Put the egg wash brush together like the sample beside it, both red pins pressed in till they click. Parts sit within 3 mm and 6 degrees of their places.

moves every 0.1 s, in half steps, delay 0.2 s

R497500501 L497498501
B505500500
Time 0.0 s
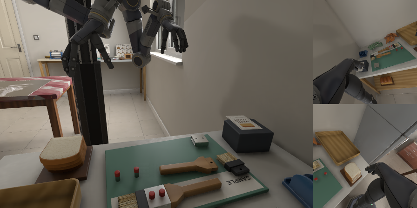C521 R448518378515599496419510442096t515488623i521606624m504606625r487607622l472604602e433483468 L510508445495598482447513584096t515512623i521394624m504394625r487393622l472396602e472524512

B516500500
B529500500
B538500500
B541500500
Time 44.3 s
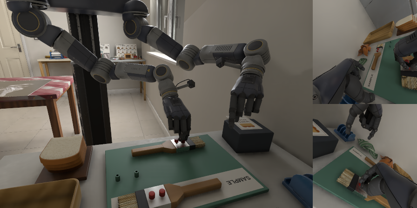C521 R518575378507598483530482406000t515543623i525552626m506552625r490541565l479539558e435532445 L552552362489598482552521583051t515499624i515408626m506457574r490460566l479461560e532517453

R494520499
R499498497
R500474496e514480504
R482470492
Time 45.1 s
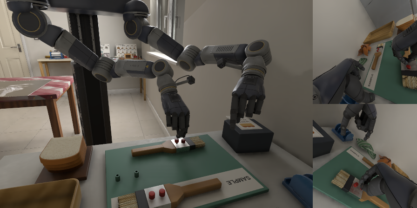C521 R514571375505599485530484406000t515541624i524551625m506551625r490541565l479539558e434531448 L552552361489598482552521583051t515499624i515408626m506457574r490460566l479461560e532517453

R489538503
R486548504
R485556503
R486556501
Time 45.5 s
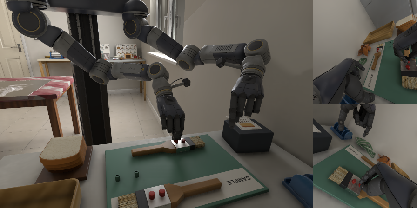C521 R512574376506598483530482406000t515540624i523550625m506549623r490541565l479539558e432534448 L552552362489598482552521583051t515499624i515408626m506457574r490460566l479461560e532517453

R487554499
R492542498
R497526498
R499502497e512488500
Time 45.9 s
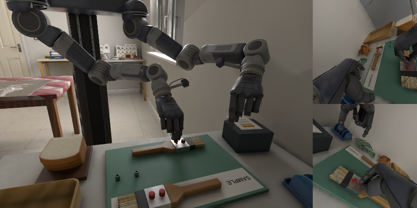C521 R512574376507598483530481406000t515541624i524551626m506550623r490541565l479539558e432534448 L552552362489598482552521583051t515499624i515408626m506457574r490460566l479461560e532517453

R504480498e516480505
R503474499
R497478501
R496486502
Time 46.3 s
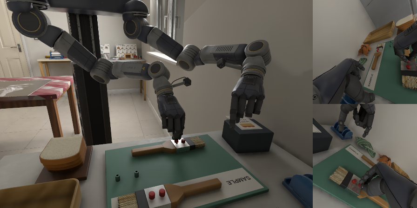C521 R513571375504599485530485406000t515540624i523550626m506550625r490541565l479539558e434531448 L553553361489598483552521583051t515499624i515408626m506457574r490460566l479461560e532517453

hold
hold
hold
hold
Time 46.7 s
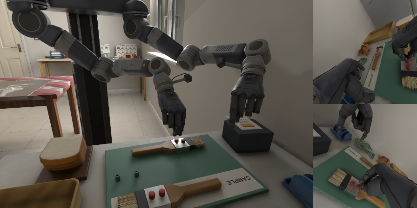C521 R513569375505599485530484406000t515540624i523550626m506550625r490541565l479539558e435530449 L552552362489598482552521583051t515499624i515408626m506457574r490460566l479461560e532517453

hold
R496510502
R496520502
R496528500
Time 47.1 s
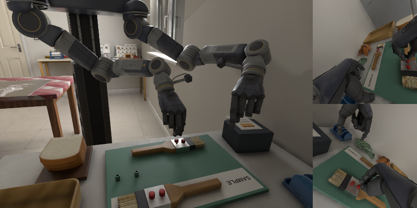C521 R513570375505599485530484406000t515540624i523550626m506550625r490541565l479539558e434531448 L552552361489598482552521583051t515499624i515408626m506457574r490460566l479461560e532517453

R493532500
R487540502
R485556503
R481568501
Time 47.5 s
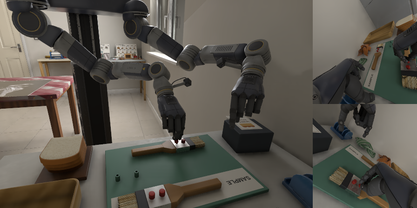C521 R513573375506599484530483406000t515540624i523550625m506549624r490541565l479539558e433533448 L552552362489598482552521583051t515499624i515408626m506457574r490460566l479461560e532517453

R479578500
hold
hold
R489558491
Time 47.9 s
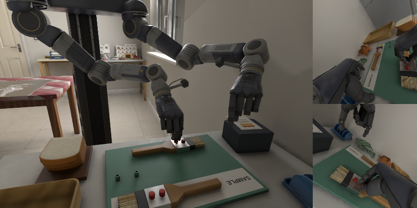C521 R512575376508598482530481407000t515543623i525554627m506548622r490541565l479539558e431535448 L552552363489598482552521583051t515499624i515408626m506457574r490460566l479461560e532516453

R494540490
R502514489e514486496
R508488491
R506476494
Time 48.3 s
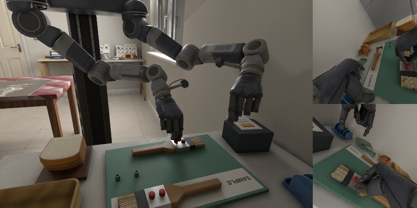C521 R512574376506598484530483406000t516543623i525554627m505547622r490541565l479539558e433533448 L552552362489598482552521583051t515499624i515408626m506457574r490460566l479461560e532517453

R498472499
R494476503
R495488504
hold
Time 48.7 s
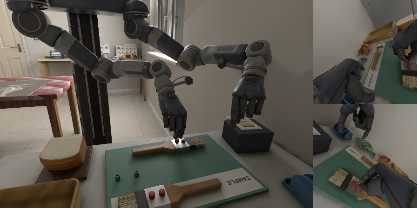C521 R513570375504599485530485406000t516540624i524551626m506549624r490541565l479539558e434531448 L553553361489598483552521583051t515499624i515408626m506457574r490460566l479461560e532517453

hold
hold
hold
R497508501
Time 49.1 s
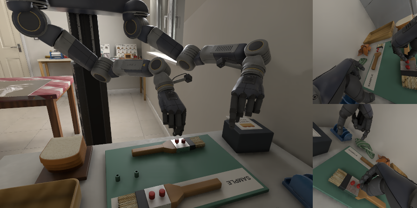C521 R513569375504599485530484406000t516540624i524551626m506549624r490541565l479539558e434530448 L552553362489598482552521583051t515499624i515408626m506457574r490460566l479461560e532517453

R498516499
R498520499
R496522500
R493524500
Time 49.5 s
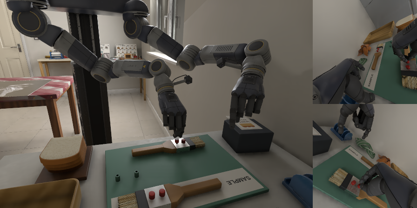C521 R513572375505599485530484406000t516540624i524551626m506549624r490541565l479539558e434531447 L552552362489598482552521583051t515499624i515408626m506457574r490460566l479461560e532517453

R488530500
R488538500
R487546499
R487554499
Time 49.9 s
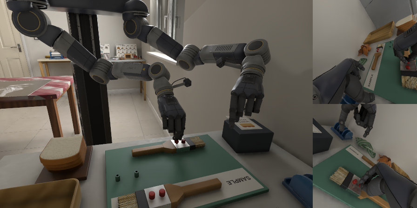C521 R513574375506599484530483406000t516541624i524551626m506549623r490541565l479539558e433533447 L552552362489598482552521583051t515499624i515408626m506457574r490460566l479461560e532516453

R485558498504502505500
hold
R486558496
hold
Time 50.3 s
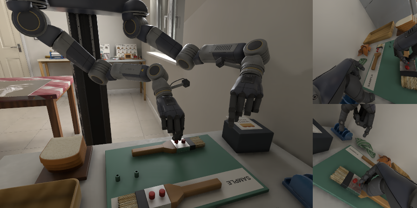C521 R513574376507598483530482406000t516542624i524551626m506550623r490541565l479539558e432533447 L552552362489598482552521583051t515499624i515408626m506457574r490460566l479461560e532516453

hold
R490546497
R493534496e504498498
R499514495e510492499
R503494495e513490498
R502482497e510490499
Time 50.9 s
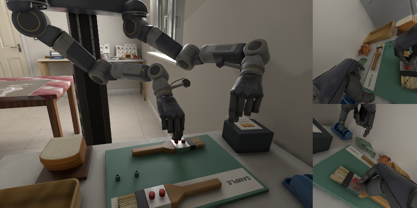C521 R513574376506599484530483406000t516541624i524551626m506548623r490541565l479539558e434532447 L552552362489598482552521583051t515499624i515408626m506457574r490460566l479461560e532517453

R498476499e506490501
R496480502
hold
hold
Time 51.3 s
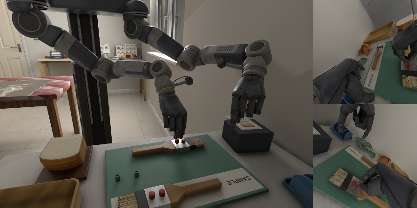C521 R514570375504599485530485406000t515540624i524551626m506549624r490541565l479539558e435530448 L552553361489598482552521583051t515499624i515408626m506457574r490460566l479461560e532517453

hold
hold
hold
R497508501
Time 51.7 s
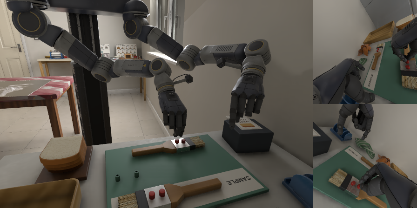C521 R514570375504599485530485406000t515540624i524551626m506549624r490541565l479539558e435530448 L552553361489598482552521583051t515499624i515408626m506457574r490460566l479461560e532517453

R497518501
R496524500
R494526499
R491532499
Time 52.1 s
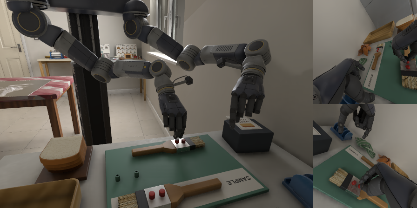C521 R514573375504599485530485406000t515540624i524551626m506549624r490541565l479539558e434531447 L552552362489598482552521583051t515499624i515408626m506457574r490460566l479461560e532517453

R489544498
R489550498
R488550497
R488552497
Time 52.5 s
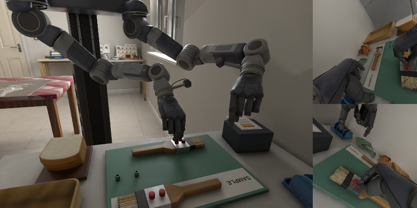C521 R513575375506598484530483406000t516541624i524551626m506549623r490541565l479539558e433533446 L552552362489598482552521583051t515499624i515408626m506457574r490460566l479461560e532516453

hold
hold
R490540497
R492528498
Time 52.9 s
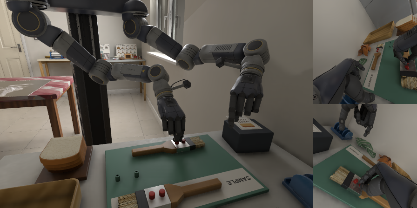C521 R513575375507598483530482406000t516541624i524551626m506550623r490541565l479539558e433533446 L552552362489598482552521583051t515499624i515408626m506457574r490460566l479461560e532516453

R497508498
R498488499e509486505
R498476499
R498470503
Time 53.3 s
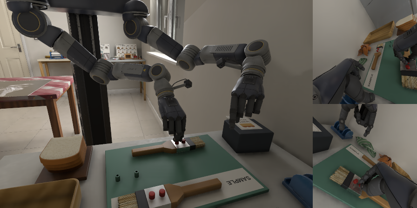C521 R514574375504599485530485406000t516540624i524551626m506549624r490541565l479539558e434532447 L552553361489598483552521583051t515499624i515408626m506457574r490460566l479461560e532517453

R495480504
R496492502
hold
hold
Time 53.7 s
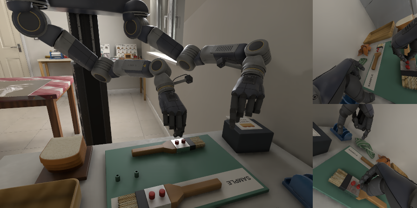C521 R513570375504599485530484406000t516540624i524551626m506550625r490541565l479539558e435530448 L552552362489598482552521583051t515499624i515408626m506457574r490460566l479461560e532517453

hold
hold
R497488501t500499500i500501500m501503501
R495476501t499490501i501511501m501513502
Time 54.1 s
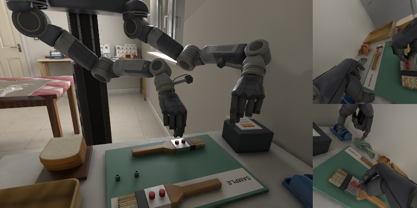C521 R514570375504599485530485406000t516540624i524551626m506550625r490541565l479539558e435530448 L552553361489598482552521583051t515499624i515408626m506457574r490460566l479461560e532517453

R486458501499500495500t499480500i501521500m501523501r500500501l500500501
R472444500499500490500t500478500i501524500m500524500
R451442501498500483500i499517499
R434444501498500476500e457524537
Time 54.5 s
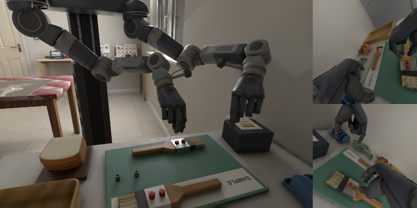C521 R511561375508598485529483406030t515524625i525568626m507570626r490541565l478539559e434530451 L552553361489598482552521583051t515499624i515408626m506457574r490460566l479461560e532517453

R433448500496502475500e455524534
R440454500497502477500i500501500
R457468498497502485500
R475482499499502490500
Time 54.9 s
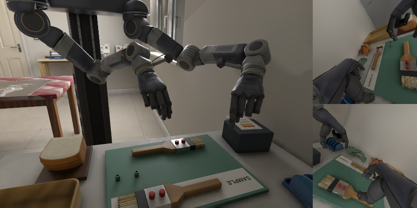C521 R498550375526595483525476406045t515516625i523577625m507577626r490541565l478539559e423536458 L552552362489598482552521583051t515499624i515408626m506457574r490460566l479461560e532517453

R487494502
R495498501
hold
hold
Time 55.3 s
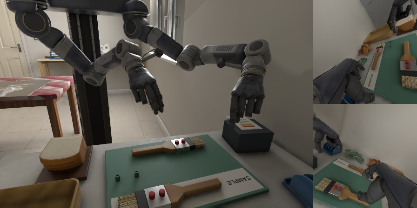C521 R495548375530594482523475406046t515516625i524577625m507577626r490541565l478539559e420537458 L552553361489598482552521583051t515499624i515408626m506457574r490460566l479461560e532517453

hold
hold
R497500501
R497502501
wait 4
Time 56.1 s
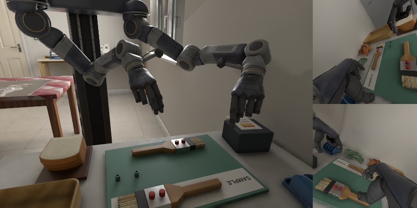C521 R495548375530594482523475406046t515516625i524577625m507577626r490541565l478539559e420537458 L552553361489598482552521583051t515499624i515408626m506457574r490460566l479461560e532517453

hold
hold
hold
hold
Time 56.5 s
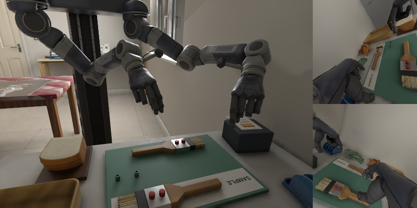C521 R495548375530594482523475406046t515516625i524577625m507577626r490541565l478539559e420537458 L552553361489598482552521583051t515499624i515408626m506457574r490460566l479461560e532517453

hold
hold
hold
hold
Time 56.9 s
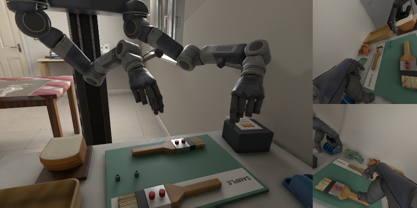C521 R495548375530594482523475406046t515516625i524577625m507577626r490541565l478539559e420537458 L552553361489598482552521583051t515499624i515408626m506457574r490460566l479461560e532517453

done
